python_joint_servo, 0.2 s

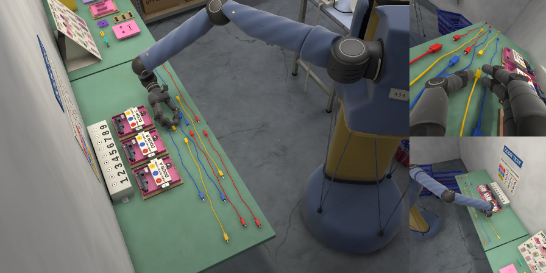R joints 82 122 -120 64 -68 84 52, 80 -944 26, 72 56 -41, 69 -59 42, 14, tips 0 -19 176, 15 18 178, -15 18 178. Torso joints 608. Base. Camera 1211 -521 1375, -61 -15 -78, -14 99 -8
arm.servo_j([1.430, 2.131, -2.092, 1.122, -1.187, 1.473, 0.906])
arm.gripper.move(0.014)
arm.move_thumb(0.000, -0.019, 0.176)
arm.move_index(0.015, 0.018, 0.178)
arm.move_middle(-0.015, 0.018, 0.178)
torso.move(0.608)
base.move(0.000, 0.000, 0.000)

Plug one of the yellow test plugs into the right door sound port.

arm.servo_j([1.448, 2.139, -2.077, 1.135, -1.199, 1.449, 0.914])
arm.gripper.move(0.016)
